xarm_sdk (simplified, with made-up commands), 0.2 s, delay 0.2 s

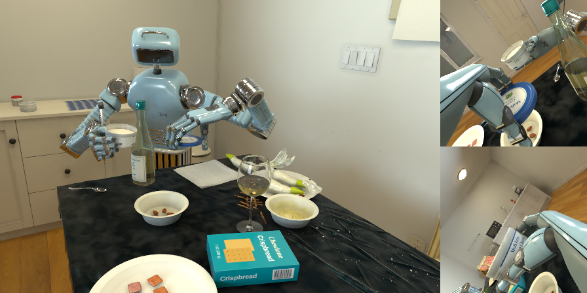R 603 114 216, -7 99 14, 100 7 -1, 83, tips 16 40 128, 25 140 127, 6 138 127, -11 129 123, -27 132 106. L 533 306 195, 3 -14 -99, -60 79 -13, 93, tips 16 -36 130, 26 -148 127, 6 -144 127, -12 -140 122, -27 -142 106. Camera 1392 630 513, -91 -24 -33, -27 96 4
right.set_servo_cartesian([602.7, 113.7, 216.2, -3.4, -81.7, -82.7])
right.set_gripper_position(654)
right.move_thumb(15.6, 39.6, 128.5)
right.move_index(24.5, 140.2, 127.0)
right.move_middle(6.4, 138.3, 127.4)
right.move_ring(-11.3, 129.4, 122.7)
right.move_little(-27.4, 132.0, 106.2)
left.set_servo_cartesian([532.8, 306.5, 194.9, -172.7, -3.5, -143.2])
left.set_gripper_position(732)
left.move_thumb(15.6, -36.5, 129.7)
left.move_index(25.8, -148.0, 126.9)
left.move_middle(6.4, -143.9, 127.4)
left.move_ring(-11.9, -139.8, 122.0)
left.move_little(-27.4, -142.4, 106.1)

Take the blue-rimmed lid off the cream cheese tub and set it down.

right.set_servo_cartesian([607.6, 139.9, 216.2, 0.4, -76.7, -88.5])
right.set_gripper_position(536)
right.move_thumb(16.7, 58.5, 129.7)
right.move_index(23.4, 117.8, 127.9)
right.move_middle(6.3, 123.2, 127.1)
right.move_ring(-11.4, 129.2, 122.7)
left.set_servo_cartesian([501.3, 339.7, 106.9, -177.8, -3.4, -128.3])
left.set_gripper_position(610)
left.move_thumb(16.1, -50.7, 131.3)
left.move_index(24.4, -130.4, 130.1)
left.move_middle(6.8, -136.9, 128.2)
left.move_ring(-11.8, -137.7, 122.2)
left.move_little(-27.2, -142.0, 106.2)
